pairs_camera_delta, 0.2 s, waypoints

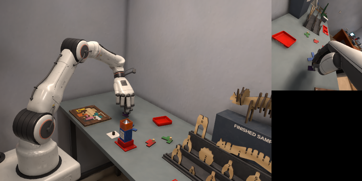R -54 115 1356, -5 94 33, 40 32 -86, 2, tips 21 55 176, 34 78 178, 9 78 178, -14 58 88, -30 57 79. Base. Camera 665, 5 -94 -34

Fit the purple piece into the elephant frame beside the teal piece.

position x=-96 y=-11 z=+42 rotation rx=-0.6 ry=+3.6 rz=+2.2 grip=-2 thumb thumb_x=+1 thumb_y=+2 thumb_z=+0 index index_x=-1 index_y=-1 index_z=+0 middle middle_x=+0 middle_y=-1 middle_z=+0 ring ring_x=+0 ring_y=+0 ring_z=+0 little little_x=+1 little_y=+0 little_z=+0 | base forward=+0 left=+0 turn_left=+0.0
